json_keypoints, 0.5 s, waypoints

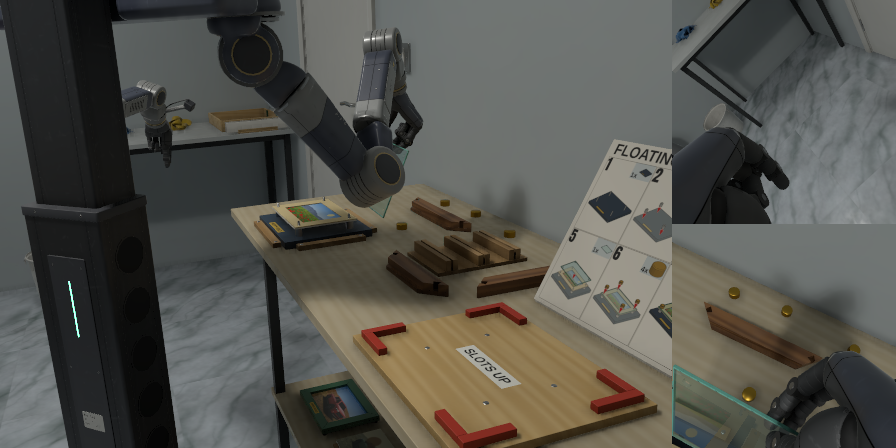R 472 -309 210, -1 44 -90, 66 -67 -33, 0, tips 15 40 124, 24 53 125, 6 51 126, -10 43 56, -22 42 51. L 664 467 113, 0 0 -100, -83 -56 0, 25, tips 15 -19 125, 15 -75 126, 6 -43 74, -10 -40 66, -22 -39 60. Base. Camera -875 -806 463, 87 41 -28, 41 -91 -5
{"right": {"points": [473.0, -361.4, 317.4, 465.6, -301.9, 212.9, 478.8, -315.4, 206.3], "thumb": [15.3, 40.1, 124.0], "index": [24.2, 52.7, 124.6], "middle": [6.3, 51.4, 125.9], "ring": [-10.2, 42.9, 55.8], "little": [-22.1, 42.1, 51.0]}, "left": {"points": [664.5, 466.5, 232.9, 645.9, 454.5, 112.9, 682.8, 479.5, 112.9], "thumb": [14.9, -19.4, 124.5], "index": [15.3, -74.6, 125.7], "middle": [6.3, -43.4, 73.9], "ring": [-9.6, -39.9, 65.9], "little": [-21.6, -38.6, 59.9]}, "base": [0.0, 0.0, 0.000]}

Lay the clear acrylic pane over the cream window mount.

{"right": {"points": [543.5, -313.1, 278.3, 512.4, -229.3, 197.5, 523.5, -240.0, 184.7], "thumb": [19.1, 70.6, 108.9], "index": [20.8, 40.6, 118.8], "middle": [4.5, 33.9, 115.1], "ring": [-10.3, 43.6, 55.4], "little": [-21.4, 41.3, 51.0]}, "left": {"points": [664.4, 467.0, 232.7, 645.7, 454.8, 112.8, 682.5, 479.8, 112.7], "thumb": [14.7, -19.7, 124.5], "index": [15.3, -74.5, 125.7], "middle": [6.3, -43.2, 73.6], "ring": [-9.6, -39.8, 65.9], "little": [-21.5, -38.6, 60.0]}}
